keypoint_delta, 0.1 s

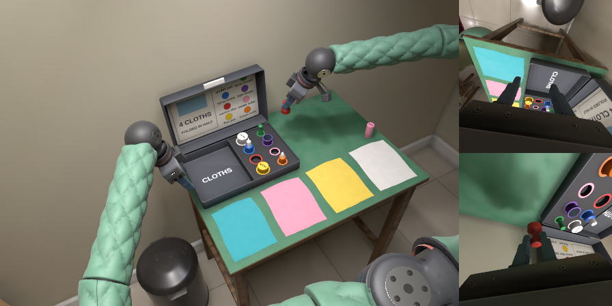R 123 823 972, -42 88 22, -46 0 -89, 21. L -198 804 654, 31 94 14, -41 0 91, 59. Camera 959, -7 73 68, 100 9 0

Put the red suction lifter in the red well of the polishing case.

R479500460510501505506501518 L500500500
